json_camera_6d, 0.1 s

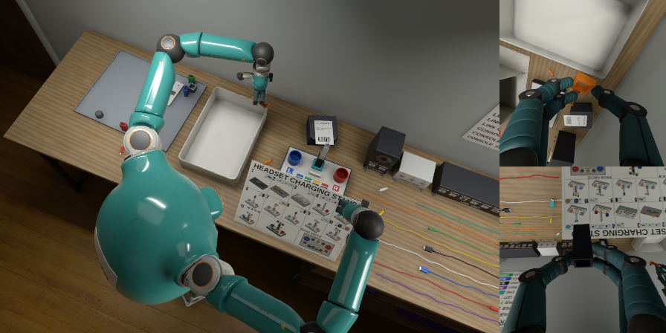R 314 130 1176, 11 -5 99, -94 -33 9, 23, tips 0 -20 145, 12 20 146, -12 20 146. L 34 -265 1469, -4 42 91, 5 -91 42, 22, tips 0 21 146, 12 -21 147, -12 -15 145. Base. Camera 1492, 6 -41 -91
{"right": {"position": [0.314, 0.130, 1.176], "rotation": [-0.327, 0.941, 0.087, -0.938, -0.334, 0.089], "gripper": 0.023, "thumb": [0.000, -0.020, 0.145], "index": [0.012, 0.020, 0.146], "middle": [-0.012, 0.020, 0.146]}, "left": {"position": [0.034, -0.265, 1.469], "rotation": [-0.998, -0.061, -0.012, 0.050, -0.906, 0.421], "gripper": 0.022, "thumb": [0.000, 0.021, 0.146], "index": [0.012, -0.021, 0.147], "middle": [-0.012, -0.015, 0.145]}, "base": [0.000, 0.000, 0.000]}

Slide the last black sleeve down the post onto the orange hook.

{"right": {"position": [0.312, 0.129, 1.176], "rotation": [-0.326, 0.941, 0.086, -0.938, -0.333, 0.091], "gripper": 0.008, "thumb": [0.000, -0.007, 0.140], "index": [0.012, 0.009, 0.143], "middle": [-0.012, 0.009, 0.143]}, "left": {"position": [0.032, -0.266, 1.469], "rotation": [-0.998, -0.059, -0.009, 0.050, -0.905, 0.421], "gripper": 0.007, "thumb": [0.000, 0.018, 0.144], "index": [0.012, -0.013, 0.144], "middle": [-0.012, -0.015, 0.146]}, "base": [0.005, -0.010, -0.036]}
